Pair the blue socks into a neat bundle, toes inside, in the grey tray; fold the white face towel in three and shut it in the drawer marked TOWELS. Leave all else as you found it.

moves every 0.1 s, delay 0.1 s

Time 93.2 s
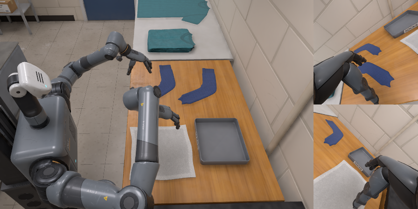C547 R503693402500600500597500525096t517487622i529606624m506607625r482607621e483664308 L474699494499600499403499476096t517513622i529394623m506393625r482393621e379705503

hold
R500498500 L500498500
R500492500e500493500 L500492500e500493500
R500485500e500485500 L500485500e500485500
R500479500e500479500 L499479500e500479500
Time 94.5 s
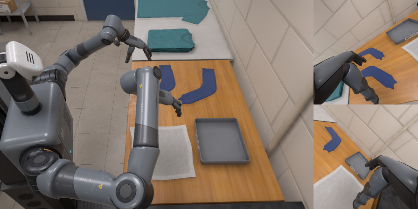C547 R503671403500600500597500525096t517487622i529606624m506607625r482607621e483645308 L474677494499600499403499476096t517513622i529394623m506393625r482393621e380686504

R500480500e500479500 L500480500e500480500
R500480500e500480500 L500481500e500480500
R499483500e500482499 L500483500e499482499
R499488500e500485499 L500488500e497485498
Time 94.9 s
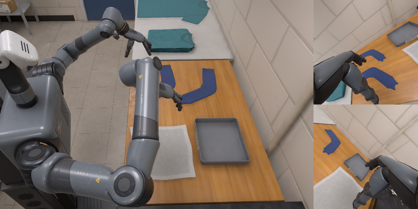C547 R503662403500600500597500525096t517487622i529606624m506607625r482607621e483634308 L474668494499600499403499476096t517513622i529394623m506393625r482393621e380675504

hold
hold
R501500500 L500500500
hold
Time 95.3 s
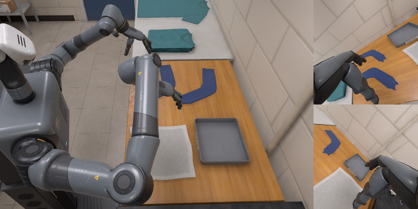C547 R503661403500600500597500525096t517487622i529606624m506607625r482607621e483632308 L474667494499600499403499476096t517513622i529394623m506393625r482393621e379673503

hold
hold
B500500505
B500500513
B500500524
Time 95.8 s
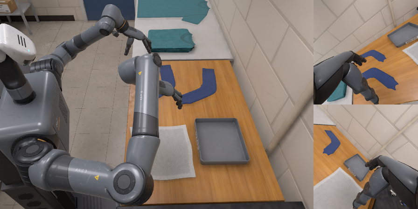C547 R503661403500600500597500525096t517487622i529606624m506607625r482607621e483632309 L473667494499600499403499476096t517513622i529394623m506393625r482393621e379673503

L499500501 B500500533
B500500542
R499499501 L498500501 B500500549
R499499501 B500500556
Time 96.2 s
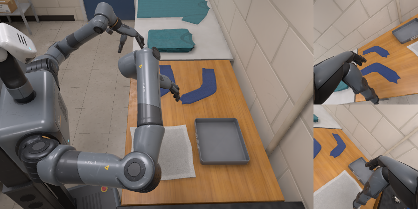C547 R500661414500600500594500534096t517487622i529606623m506607625r482607621e489632318 L463667502499600499405499468096t517513622i529394623m506393625r482393621e368673503

B500500562
L499499500 B500500567
B500500573
R499500500 B500500577
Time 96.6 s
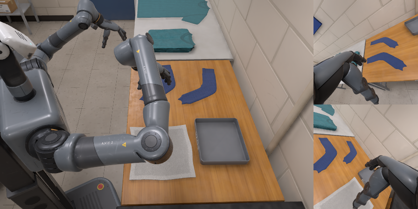C547 R491661435500600500587500550096t517487622i529606624m506607625r482607621e498632339 L438667515500600499413499451096t517513622i529394623m506393625r482393621e345673498

L499500500 B500500581
B500500583
B500500584
R499499500 B500500584
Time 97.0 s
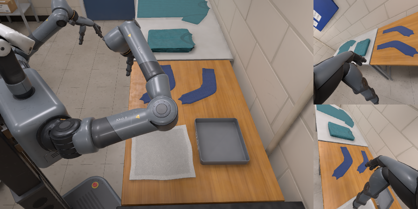C547 R474661459500600500573500569096t517487622i529606623m506607625r482607621e503632367 L404667525500600499426499432096t517513622i529394623m506393625r482393621e317673487

B500500583
B500500581
B500500579
B500500575
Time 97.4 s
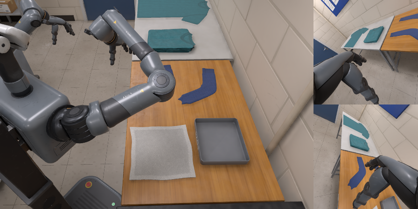C547 R451661480500600500554500584096t517487622i529606623m506607625r482607621e501632398 L367667527500600499445499416096t517513622i529394623m506393625r482393621e292673468

B500500570
R501500499 B500500563
B500500557
L501499500 B500500550
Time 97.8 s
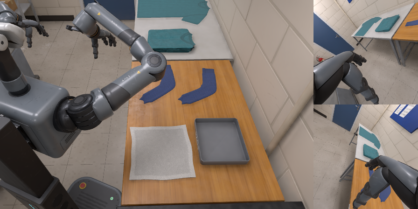C547 R427661493500600500535500594096t517487622i529606624m506607625r482607621e494632423 L335667520501600499464499407096t517513622i529394623m506393625r482393621e275673448

B500500542
R501500500 L501500500 B500500534
L501500500 B500500525
R502500500 L502500500 B500500516
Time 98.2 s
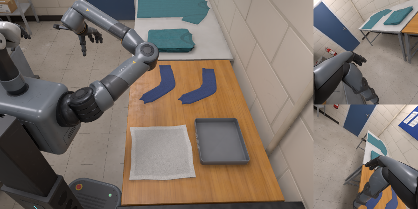C547 R412661498500600500522500598096t517487622i529606624m506607625r482607621e487632437 L317667513501600499477499403096t517513622i529394623m506393625r482393621e266673433

B500500507
L502499500 B504500502
B511500500
R501500501 B520500499
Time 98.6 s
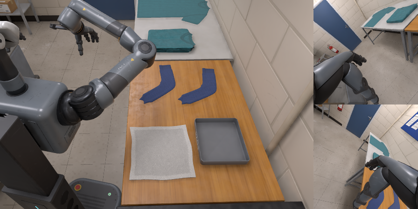C547 R408661499500600500519500598096t517487622i529606624m506607625r482607621e485632441 L313667512501600499480500402096t517513622i529394623m506393625r482393621e265673431

B530500499
B539500500
B547500500
B553500500
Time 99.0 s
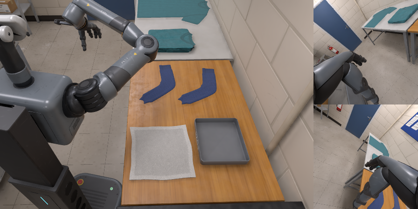C547 R411660510500600501519499598096t517487622i529606623m506607625r482607621e488632453 L315666523501600500480500402096t517513622i529394623m506393625r482393621e267673442

B559500500
B563500500
B566500500
B568500500
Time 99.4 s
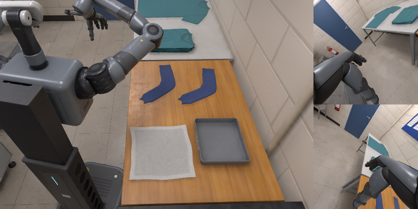C547 R416660535500600500519500598096t517487622i529606624m506607625r482607621e493632477 L320666548501600499480500402096t517513622i529394623m506393625r482393621e272673467

B569500500
B568500500
B566500500
B563500500
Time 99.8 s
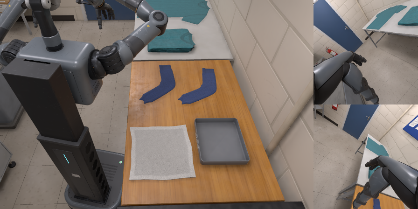C547 R422661564500600500519500598096t517487622i529606623m506607625r482607621e498632506 L326667577501600499480499402096t517513622i529394623m506393625r482393621e278673496

B559500500
B552500500
B545500500
B538500500
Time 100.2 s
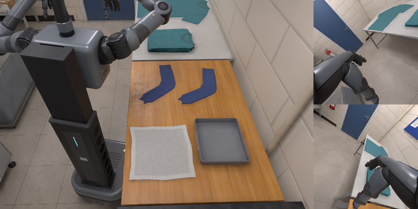C547 R427661590500600500519500598096t517487622i529606623m506607625r482607621e503632531 L331667602500600499480499402096t517513622i529394623m506393625r482393621e283673520

B529500500
B520500500
B511500500
B503500499
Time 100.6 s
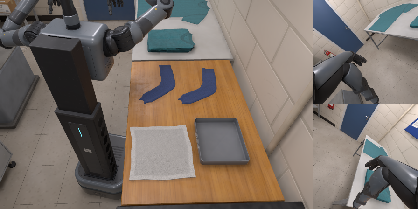C547 R430661603500600500519500598096t517487622i529606623m506607625r482607621e506632544 L334667616500600499480499402096t517513622i529394623m506393625r482393621e285673533

B499500494
B499500486
B500500477
L502501502 B500500469
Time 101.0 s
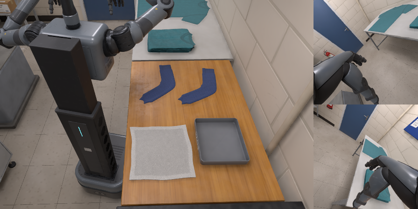C547 R431660602500600500521500598096t517487622i529606623m506607625r482607621e507632543 L336667616501600499478500402096t517513622i529394623m506393625r482393621e286673536

L503501503 B500500462
R502500500 B500500456
B500500451
B500500446
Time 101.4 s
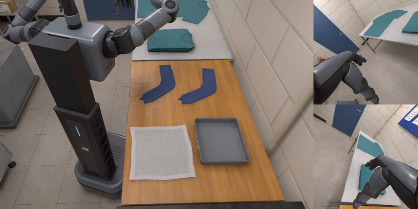C547 R445661598500600500531500595096t517487622i529606623m506607625r482607621e513632531 L352667623500600499468499405096t517513622i529394623m506393625r482393621e293673548

R500500499 B500500439
L501500500 B500500433
B500500429
R502500499 B500500425
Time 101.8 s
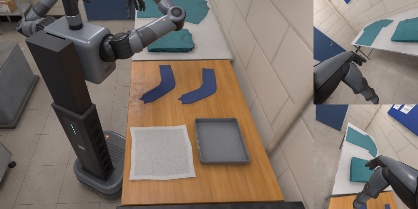C547 R465661589500600500547500588096t517487622i529606623m506607625r482607621e521632510 L377667629500600499452499412096t517513622i529394623m506393625r482393621e307673566

L501499499 B500500422
B500500419
B500500417
B500500414
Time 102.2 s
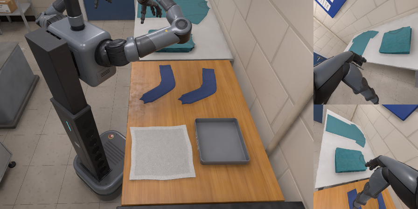C547 R488661571500600500566500575096t517487622i529606623m506607625r482607621e525632482 L412667631500600499433499426096t517513622i529394623m506393625r482393621e329673585

B500500414
B500500414
B500500414
B500500415
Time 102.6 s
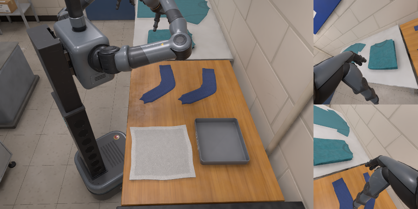C547 R508661546500600500583500556096t517487622i529606623m506607625r482607621e521632451 L450667623500600499417499445096t517513622i529394623m506393625r482393621e358673600

B500500417
B500500420
B500500424
B500500428
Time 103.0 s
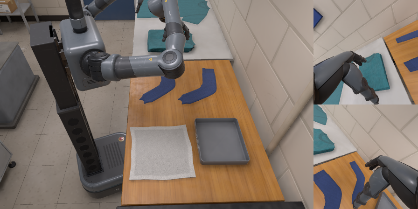C547 R521661518500600500594500534096t517487622i529606623m506607625r482607621e510632422 L484667606499600499406499467096t517513622i529394623m506393625r482393621e389673607

B500500432
B500500437
L499500501 B500500443
R499500501 B500500449
